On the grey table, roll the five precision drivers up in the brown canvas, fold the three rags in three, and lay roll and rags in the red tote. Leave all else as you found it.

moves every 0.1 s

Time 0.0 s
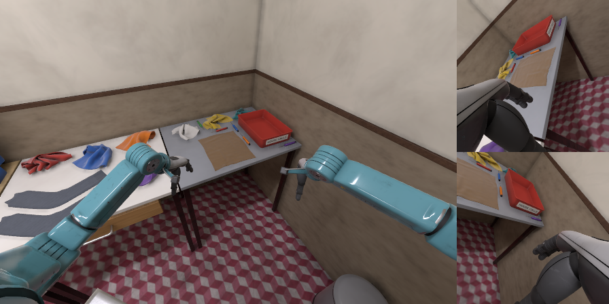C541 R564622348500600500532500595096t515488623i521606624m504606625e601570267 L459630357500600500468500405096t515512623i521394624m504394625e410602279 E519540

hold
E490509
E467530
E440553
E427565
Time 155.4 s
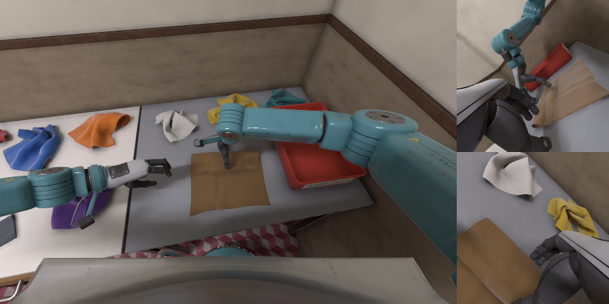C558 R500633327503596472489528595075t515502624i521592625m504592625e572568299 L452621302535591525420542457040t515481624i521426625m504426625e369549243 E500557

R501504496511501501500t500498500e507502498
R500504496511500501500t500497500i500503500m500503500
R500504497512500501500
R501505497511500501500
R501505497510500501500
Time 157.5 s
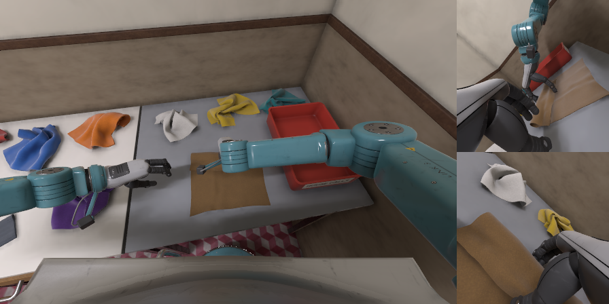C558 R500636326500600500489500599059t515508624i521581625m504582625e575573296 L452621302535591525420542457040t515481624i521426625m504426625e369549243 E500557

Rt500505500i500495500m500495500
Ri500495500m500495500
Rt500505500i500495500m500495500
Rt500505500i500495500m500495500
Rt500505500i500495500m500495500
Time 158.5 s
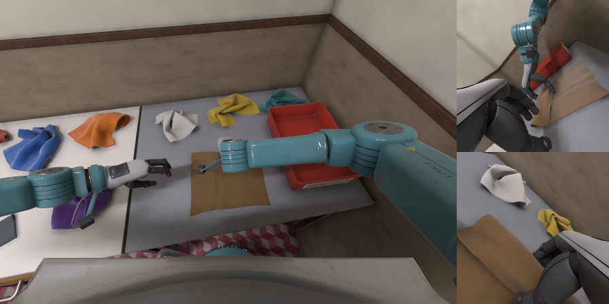C558 R500636326500600500489500599041t515514625i521571626m504570626e575573296 L452621302535591525420542457040t515481624i521426625m504426625e369549243 E500557

Ri500493499m500493499
Ri500498499m500493499
Rm500493499
Rt500503499i500498499m500498499
Rt500508499i500495499m500497498
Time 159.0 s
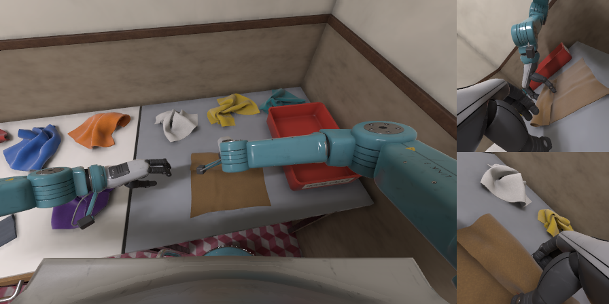C558 R500636326500600500489500599041t515511625i521568625m504566626e575573296 L452621302535591525420542457040t515481624i521426625m504426625e369549243 E500557

Rt500512499i500493499m500496498
Rt500514499i500492499
hold
Ri500493499m500495499
Rt501513499
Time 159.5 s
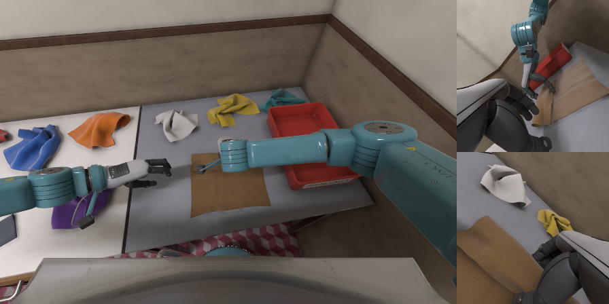C558 R500636326500600500489500599037t515514624i521566626m504565625e575573296 L452621302535591525420542457040t515481624i521426625m504426625e369549243 E500557

Ri499492498
Rm501495499
hold
Rt501514498i500492498
Rm500495498
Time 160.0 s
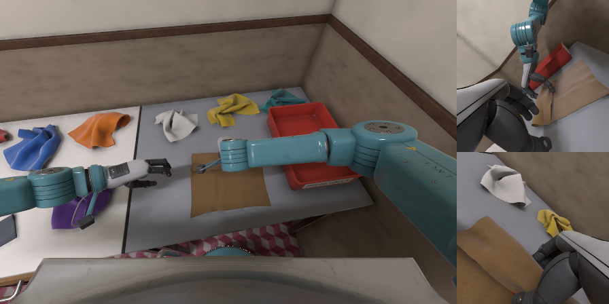C558 R500635326500600500489500599035t515514624i521565625m504565626e575573296 L452621302535591525420542457040t515481624i521426625m504426625e369549243 E500557

hold
hold
hold
hold
hold
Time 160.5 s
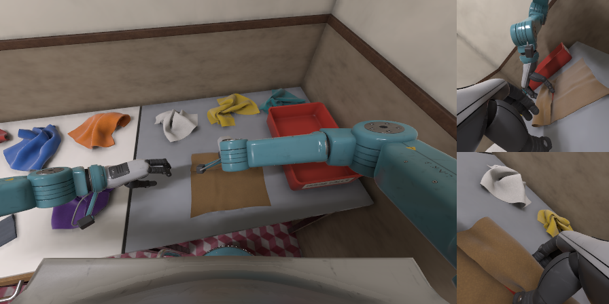C558 R500635326500600500489500599035t515515624i521565625m504564625e575573296 L452621302535591525420542457040t515481624i521426625m504426625e369549243 E500557

hold
hold
hold
hold
hold
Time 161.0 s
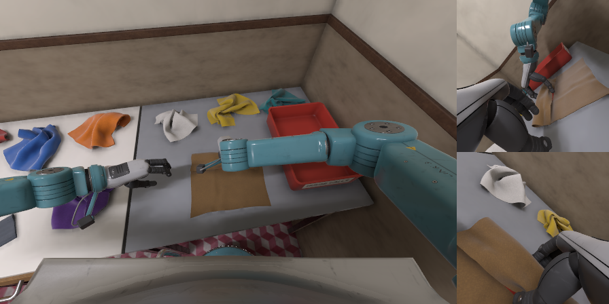C558 R500635326500600500489500599034t515515624i521565625m504564625e575573296 L452621302535591525420542457040t515481624i521426625m504426625e369549243 E500557

hold
hold
hold
hold
hold
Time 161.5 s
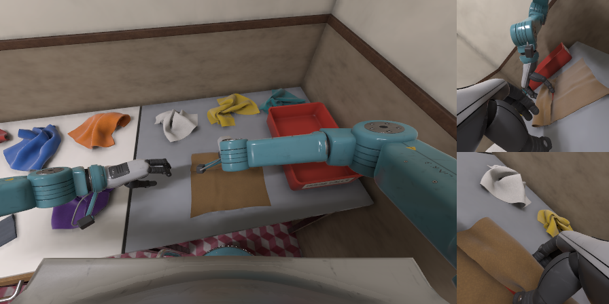C558 R500635326500600500489500599034t515515624i521565625m504564625e575573296 L452621302535591525420542457040t515481624i521426625m504426625e369549243 E500557

R501502497498500500500
R501500494494500499500t501511499i500495499m500497499
R501499495491500499500t501506500i500503500m500505500
R501499498490500499500t500505500i500507500m500507500
R500498501489500498500t500496500i500513500m500513500
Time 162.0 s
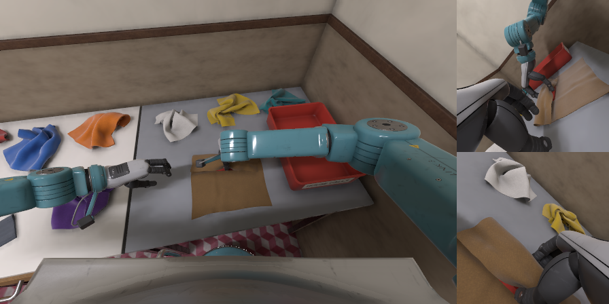C558 R500635323501599486489514598033t515521624i521569625m504569625e575572297 L452621302535591525420542457040t515481624i521426625m504426625e369549243 E500557

R500497502488500498500t500500501i500507500m500505500e494491505
R499497503487500499500t500495500i500508500m500507500
R500497503487500499500i500503500m500503500
R500497503487500499500t500497500
R499497504487500499500
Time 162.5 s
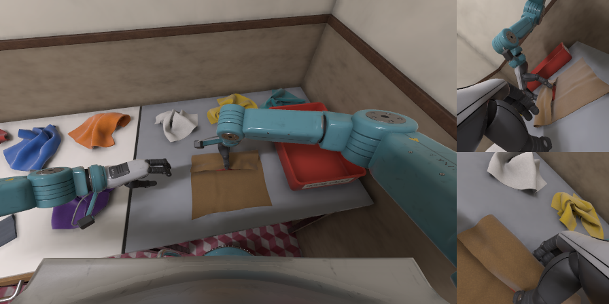C558 R500633324504594465489535593046t515517624i521578625m504577625e572568299 L452621302534591525420542457040t515481624i521426625m504426625e369549243 E500557

R499498504487500498500
R500498504487500498500t500501500i500499500
R499498504487500499500
R499499504488500499500
R500499503493500499500
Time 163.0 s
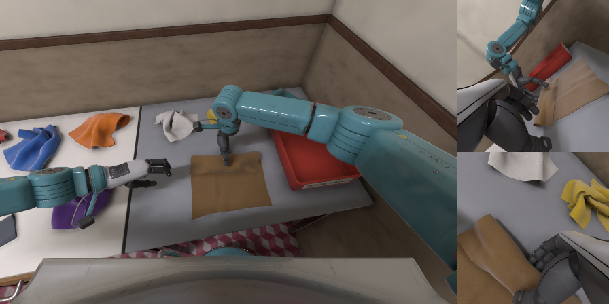C558 R500632325506582443491558581045t515517624i521577626m504577625e565567300 L452621302534591525420542457040t515481624i521426625m504426625e369549243 E500557

hold
hold
hold
R500500498505500501500t500498500i500502500m500502500
R501500495509500501500t500497500i500503500
R501501494511500501500t500496500i500504500m500503500
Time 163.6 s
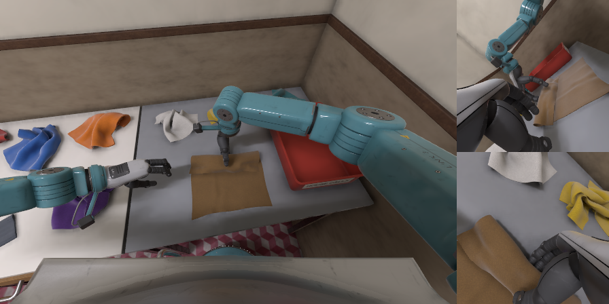C558 R500631325506584446490554584047t515516624i521578625m504578625e567567299 L452621302535591525420542457040t515481624i521426625m504426625e370549243 E500557

R501501494511500501500i500502500
R500501495511500501500t500497500i500502500m500503500e512499500
R501502495511500501500i500502500
R500502496511500502500
R501502497511500502500
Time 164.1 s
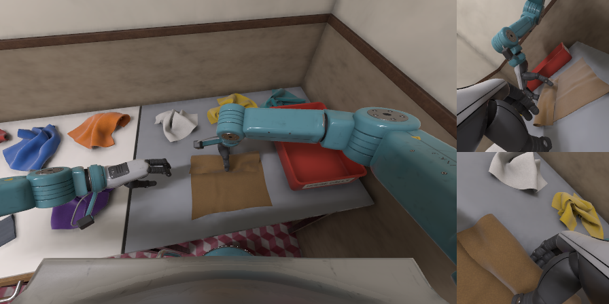C558 R500632323504594467489533594055t515512624i521582625m504582625e573568299 L452621302535591525420542457040t515481624i521426625m504426625e369549243 E500557

R501503496511500501500
R500504497511500501500
R500504497511500501500
R500503498511500501500t500502500i500498500m500498500
R500502500507500501500t500505500i500497500
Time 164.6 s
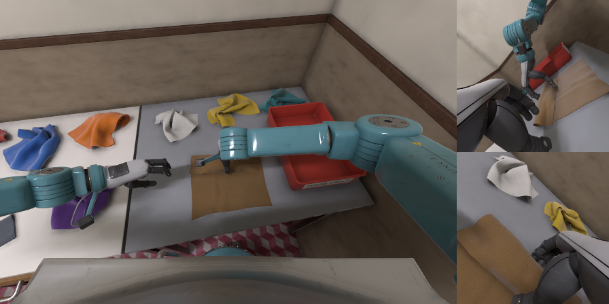C558 R500634322502599485489515598055t515512624i521582625m504582625e575570297 L452621302535591525420542457040t515481624i521426625m504426625e369549243 E500557

Rt500503500i500498500
R500501502
R500500503499500499500t500506500i500496500m500497500
R499500503t500503500m500496500
R499500503499500500500t500504500m500498500
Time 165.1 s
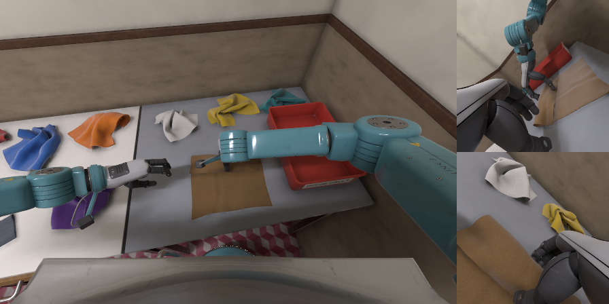C558 R500634323502599488489512599045t515518624i521577626m504578625e575571297 L452621302535591525420542457040t515481624i521426625m504426625e369549243 E500557

R500500502499500500500t501509498i500493499m500496499
R500500502499500500500t501513498i499491499m500495499
R499500503499500500500t501512498i499492499m500495499
R499500503498500500500t500510499i500494499m500495500
Rt500509499i500494499m500496500
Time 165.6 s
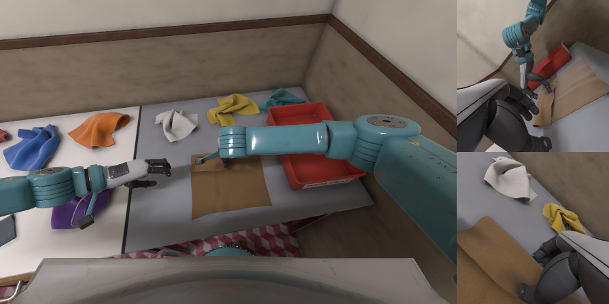C558 R500634324502599486489514598028t516528623i521570625m504572624e574570297 L452621302535591525420542457040t515481624i521426625m504426625e369549243 E500557

Rt500505499
Rt500502500m500497500
Rt500505499i500494499m500496500
Rt500506499i500494499
Rt501507498i500494499m500497499
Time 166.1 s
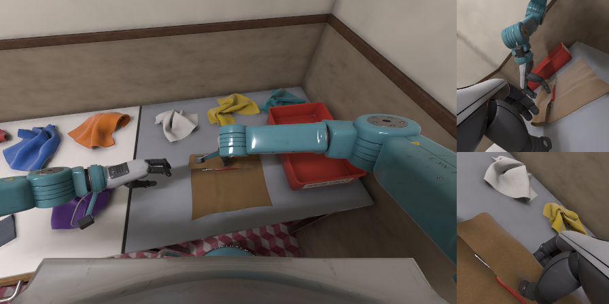C558 R500634325502599485489515598017t516534623i521565624m504567625e574570297 L452621302535591525420542457040t515481624i521426625m504426625e369549243 E500557

Rt501506498i500494499m500497499
hold
Rt500505499m500498500
Rm500498500
Rt501506499i500494499
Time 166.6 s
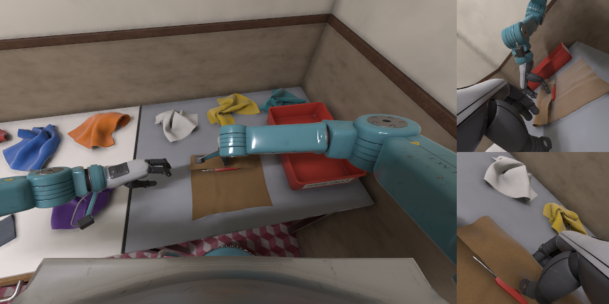C558 R500634325502599485489515598015t516534622i521563624m504565624e574570297 L452621302535591525420542457040t515481624i521426625m504426625e369549243 E500557

Rt501507499m500497500
Rt501508498
Ri499493498m500497499
Rt501509497m500496499
hold
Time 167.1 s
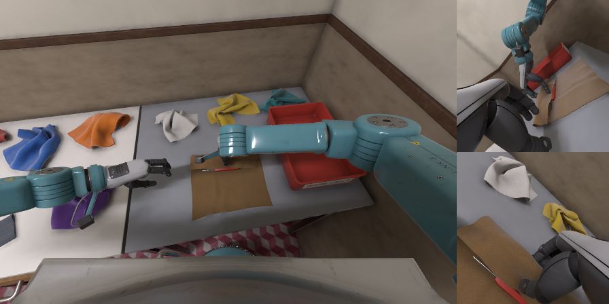C558 R500634325501599485489515598014t516534623i521563625m504564625e574570297 L452621302535591525420542457040t515481624i521426625m504426625e369549243 E500557

hold
hold
hold
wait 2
R500500501497500499500t500508498m500497499
R500499502494500499500t500502500i500497500m501500500
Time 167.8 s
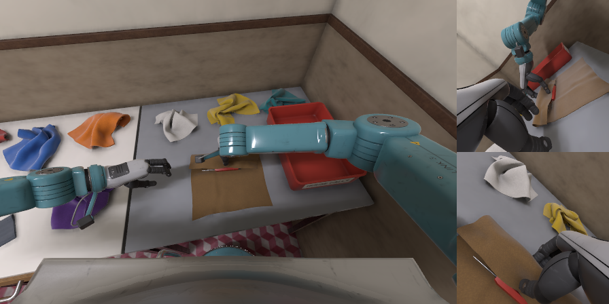C558 R500634325502599484489516598014t516535623i520563625m504563625e574570298 L452621302535591525420542457040t515481624i521426625m504426625e369549243 E500557

R500499501t499493501i501504500m500505500
R500499498t499493501m500503500
R501500496t499486501i501510501m500508501
R501501496501500500500t500495501i500503501m500502501e502498500
R501501496503500500500t500493500i500506500m500506500
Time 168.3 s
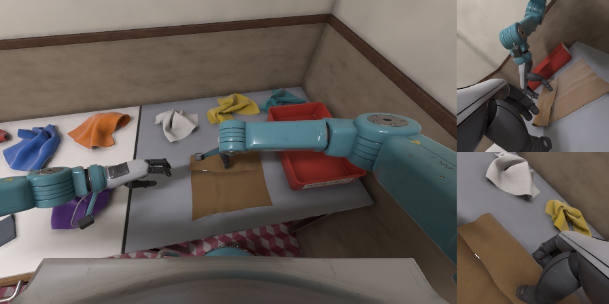C558 R500634323502598481489520597032t515523625i522571626m504570626e574569298 L452621302535591525420542457040t515481624i521426625m504426625e369549243 E500557

R501501496505500501500t500499500i499500500m500501500
R501503494506500501500t500494500i500506500m500506500
R501503494508500501500t500499500i500501500m500501500
R501504495509500501500t500493500i500507500m500506500
R501505496510500501500t501492500i500506500m500506500
